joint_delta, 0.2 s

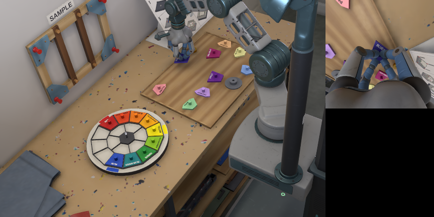R joints 52 -42 43 79 0 58 69, 621 -214 74, 0 0 -100, 18 -98 0, 9, tips 0 -14 156, 13 0 156, 0 14 156, -15 0 156. Torso joints 578. Base. Camera -376 1017 1388, 48 -50 -72, -80 -58 -13

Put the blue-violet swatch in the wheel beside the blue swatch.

R483475466528502511508491t500505498i492500495m500492496r509500496 B500500500
